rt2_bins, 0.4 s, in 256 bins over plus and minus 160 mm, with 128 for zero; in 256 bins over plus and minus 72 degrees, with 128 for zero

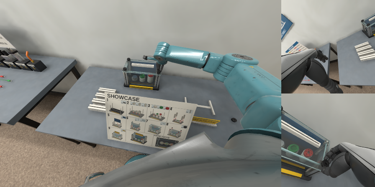R 585 -331 964, 1 1 -100, 71 -71 0, 20, tips 15 30 124, 24 65 125, 6 64 125. L 423 377 1213, 0 0 -100, -100 0 0, 96, tips 15 12 123, 21 -106 124, 4 -106 125. Base. Head -20 52. Camera 127 -25 1390, 58 -21 -79, -34 -94 0

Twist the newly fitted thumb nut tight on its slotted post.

0 129 128 128 128 128 49 242 128 128 128 128 128 128 128 128 128 128 128 128 128 128 128 0 128 128 128 128 128 128 128 128 128 128 128 128 128 128
